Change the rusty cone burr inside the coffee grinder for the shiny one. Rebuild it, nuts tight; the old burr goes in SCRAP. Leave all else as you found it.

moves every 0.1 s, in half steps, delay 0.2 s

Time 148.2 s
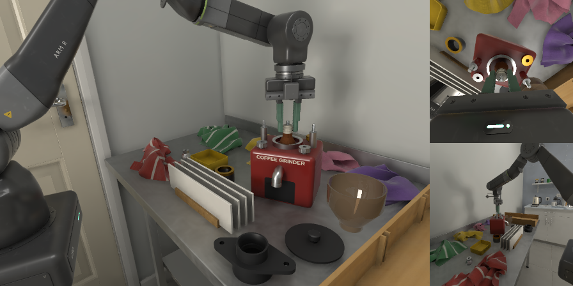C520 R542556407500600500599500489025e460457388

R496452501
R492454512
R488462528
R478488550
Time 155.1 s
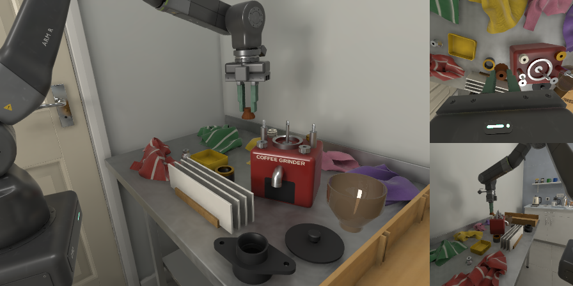C520 R518548430500600500588500452023e444448394

R436552557
R436552557
R437550559
R437550559
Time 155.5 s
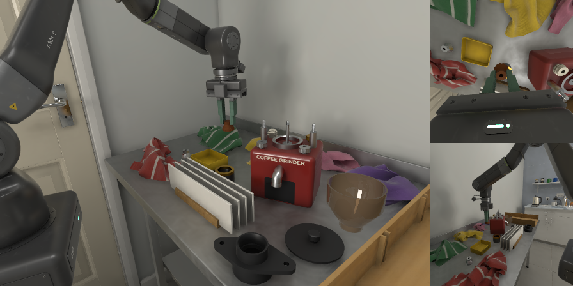C520 R504561444500600499588500452023e439449402

R443556550
R453560541
R469554526
R485544511
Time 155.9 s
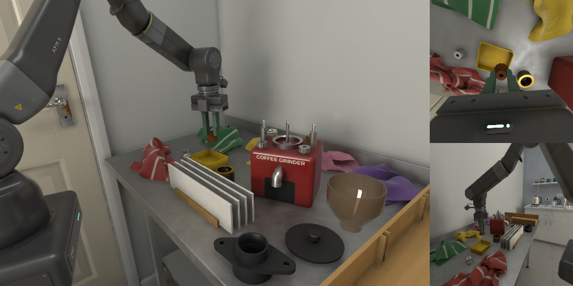C520 R491573456500600499588500452023e436453411

R496526501
hold
hold
hold
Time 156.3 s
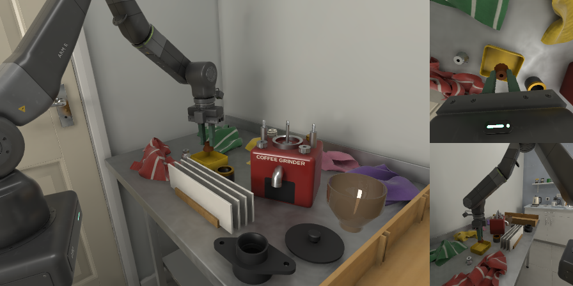C520 R488582459500600500588500452023e437458417

R499516499
R499536499
R499546499
R499544499
R500534497
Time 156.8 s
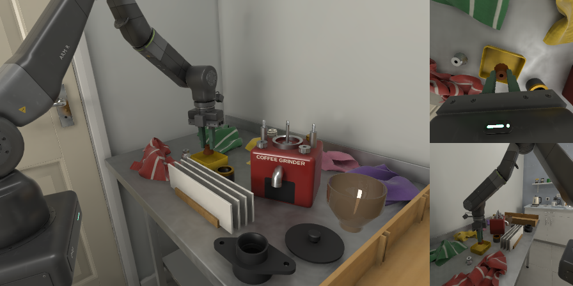C520 R488586459500600500588500452023e438460419

R500520497
R499508499
R499500499
hold
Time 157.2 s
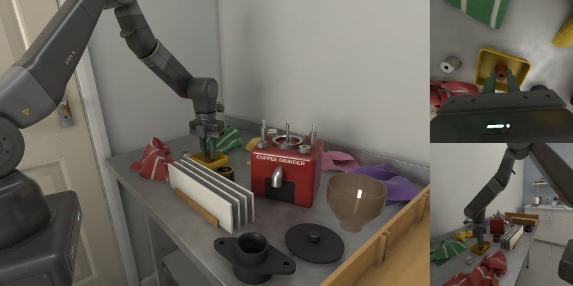C520 R488594459500600500588500452023e440465422

hold
R499498499501500499511
hold
hold
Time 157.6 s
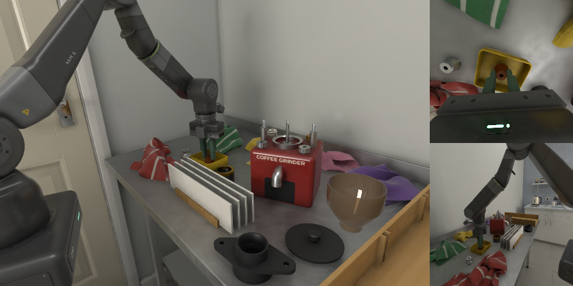C520 R488594459500600500588500452023e441465422

hold
hold
hold
R500494497
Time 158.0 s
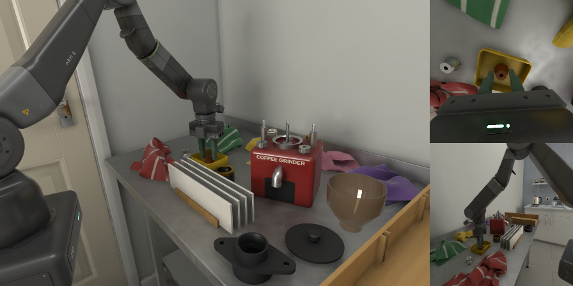C520 R488594459500600500588500452034e440465422

R499476499
R493456501500504500500
R478460515500520500503
R462476530500538500500
R443490547500556500500
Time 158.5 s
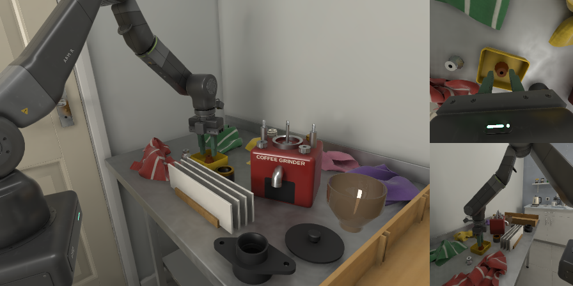C520 R488589460500600500587500451034e439462420

R428496558500570500500
R428500558500572500503
R437504553500566500500
R456512535501546501500
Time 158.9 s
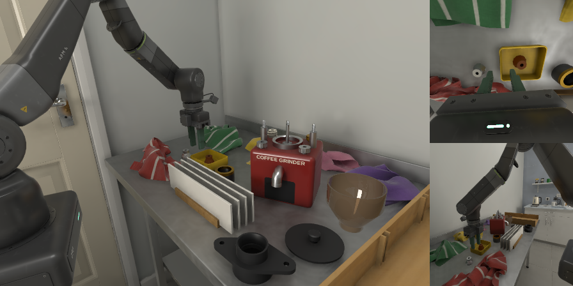C520 R478586468500600500566500425037e431460424

R478520518501524501500
R491514505501510501500
hold
hold
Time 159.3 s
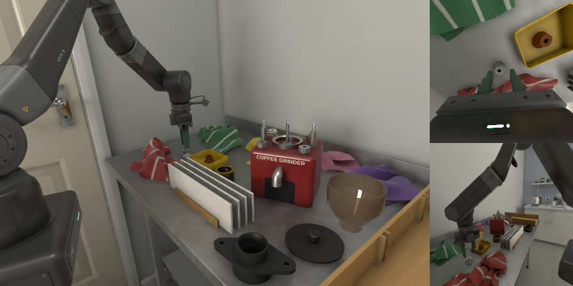C520 R466589478500600500529499404037e426463429

hold
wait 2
R497508500
R497518503
R499522501
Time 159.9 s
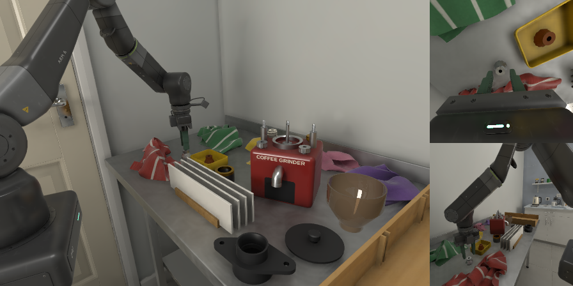C520 R466590478500600500528500404037e426463429

R499520499
R499512499
hold
hold
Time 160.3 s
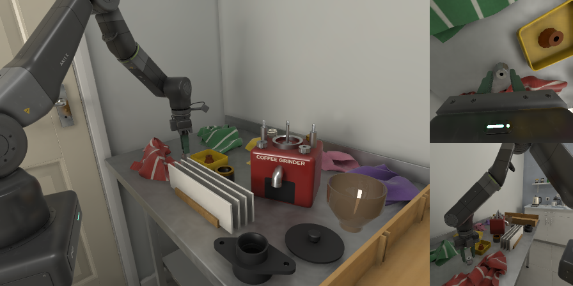C520 R466594479500600500528500404037e426466432

R499498496501500499476
hold
R499498499500500500500
hold
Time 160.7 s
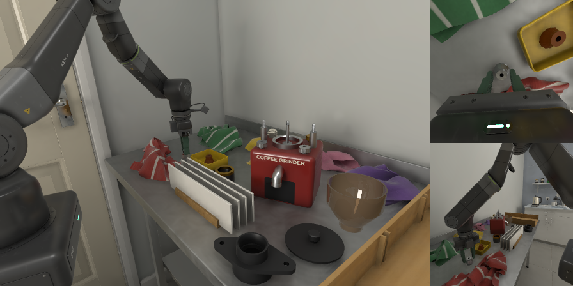C520 R466595479500600500528500404037e426466432

hold
hold
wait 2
R500474497
R502448496
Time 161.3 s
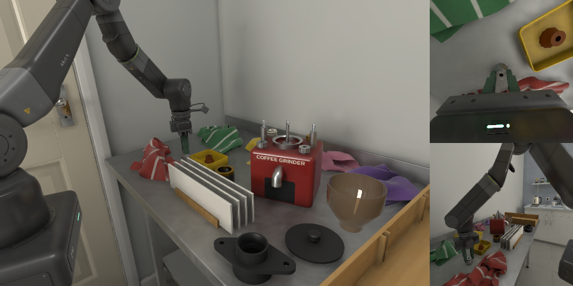C520 R466595479500600500528500404023e426466432

R510422488500494500500
R524410475500490500500
R540416460500484500500
R552432447500476500500
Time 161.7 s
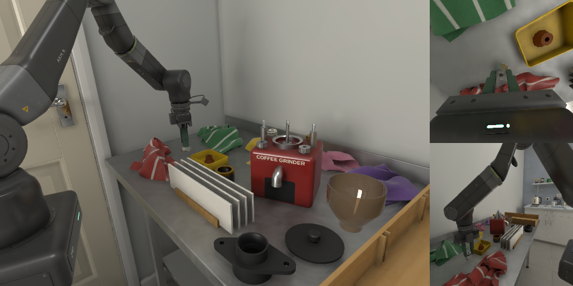C520 R467585478500600500530500405023e425461427

R563444439500472500500
R568452435499470499500
R569456433499468499500
R566458433500468500500
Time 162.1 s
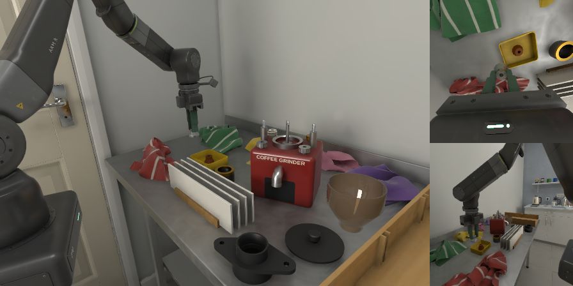C520 R478570468500600500545501411023e428452416

R566458433500470500500
R568456432499470499500
R569456433499470499500
R569458433500470500500
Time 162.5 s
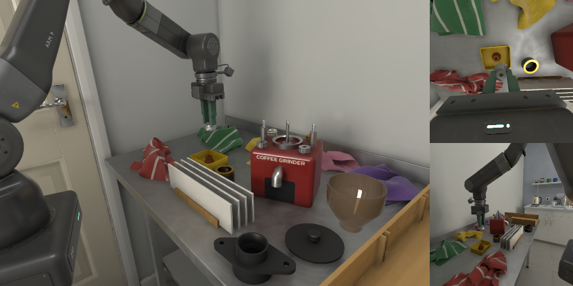C520 R493561453500600500565500424023e433449406

R568458432500470500500
R568456435500468500500
R568456435500468500500
R566458433499470499500
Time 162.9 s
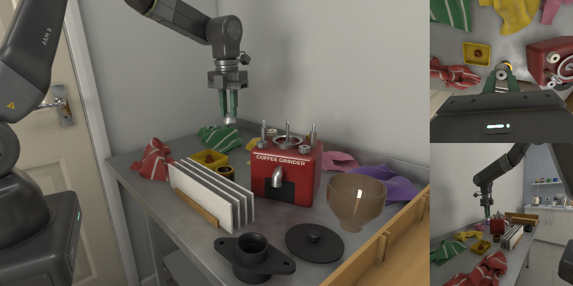C520 R508552439500600500581500441023e439447398

R566458433500470497500
R568458435501470499500
R569458433500470500500
R566464436499470499500
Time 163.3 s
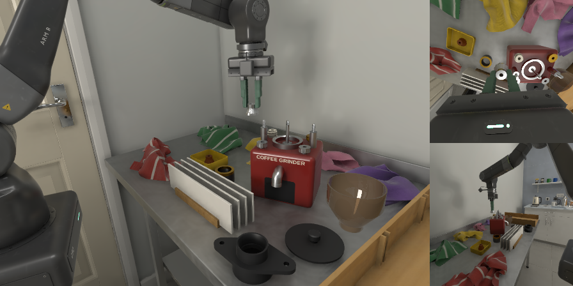C520 R524542424500600500593500462023e444447391

R554486444499474499500
R543510458500480500500
R525530474500488500500
R509540489
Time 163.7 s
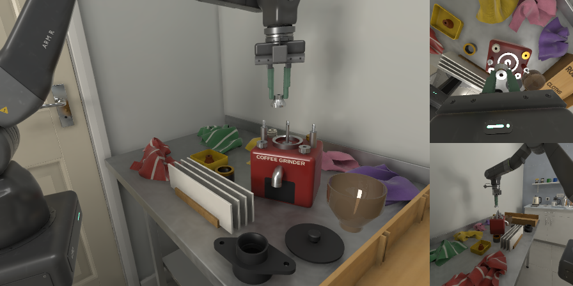C520 R538536411500600500599500483023e452451386

R500526497499498499500
R499508499
hold
hold
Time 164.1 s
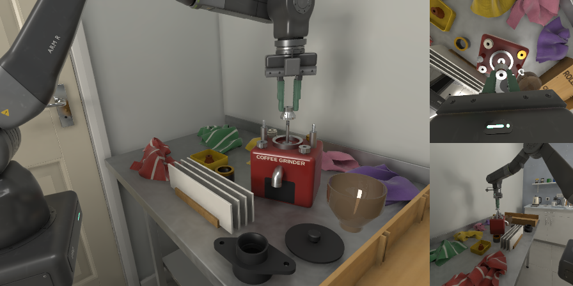C520 R542543407500600500599500489023e456454386

R497500500
R499504499
R499508499
R499508499
R497508500
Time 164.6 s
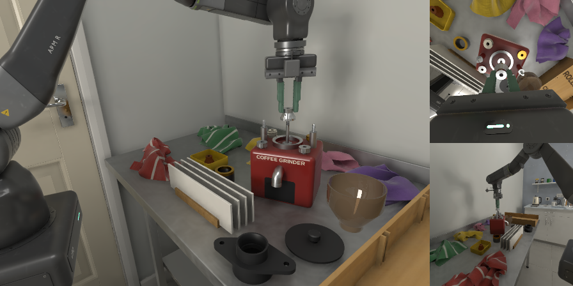C520 R542544407500600500599500489023e457454386

R497508500
R499510499
R499510499
R499510499
